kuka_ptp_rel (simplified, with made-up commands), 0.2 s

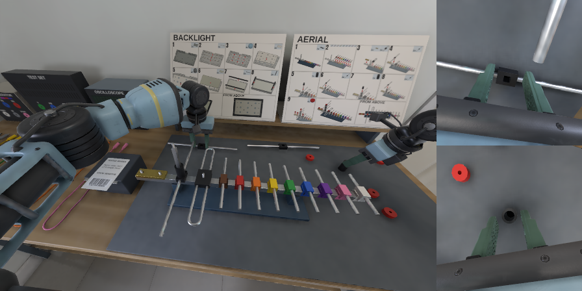R joints 137 65 -113 90 -80 63 -7, 589 -412 57, 30 17 -94, 50 -87 0, 34. L joints 120 15 -93 58 92 -88 41, 647 125 37, 0 -1 -100, 3 100 -1, 43. Torso joints 369. Base. Camera 211 8 428, 74 7 -67, 10 -99 0

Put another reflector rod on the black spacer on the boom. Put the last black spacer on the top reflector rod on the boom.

R: PTP_REL {A1 -1.77, A2 -0.92, A3 -0.10, A4 -0.86, A5 -0.35, A6 -1.73, A7 0.01}
L: PTP_REL {A1 -1.15, A2 -0.04, A3 -0.15, A4 -0.17, A5 -0.69, A6 0.98, A7 -0.10}
